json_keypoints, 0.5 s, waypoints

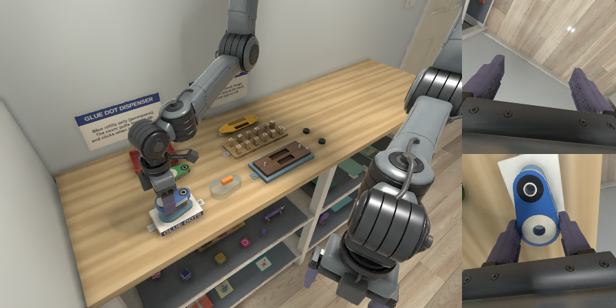R 451 -263 79, 0 -1 -100, 48 88 -1, 55. L 499 182 153, 0 0 -100, 0 100 0, 94. Base. Camera 749 116 635, -65 -38 -66, -50 86 -1
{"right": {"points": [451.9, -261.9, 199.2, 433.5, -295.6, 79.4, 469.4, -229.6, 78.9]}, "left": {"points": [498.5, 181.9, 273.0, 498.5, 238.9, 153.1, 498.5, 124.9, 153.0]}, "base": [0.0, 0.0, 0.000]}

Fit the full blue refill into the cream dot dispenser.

{"right": {"points": [451.4, -260.4, 193.7, 436.8, -291.5, 73.6, 466.5, -228.9, 73.8]}, "base": [-0.2, 0.1, 0.000]}
